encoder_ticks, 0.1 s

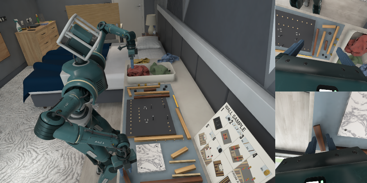R joints 23 107 -55 118 91 -55 84, 274 -480 50, 0 0 -100, 93 37 0, 32. L joints -17 130 39 121 -49 83 -132, 335 247 317, 0 0 -100, 0 100 0, 110. Torso joints 377. Base. Camera 352 -1030 858, 1 85 -53, 100 -4 -5
2310,3270,1423,3389,3082,1417,3008,32,1859,3523,2488,3427,1486,2998,548,110,377,0,0,2048

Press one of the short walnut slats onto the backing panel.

2297,3246,1413,3375,3057,1432,3018,32,1856,3527,2490,3425,1487,2996,548,110,377,0,0,2048
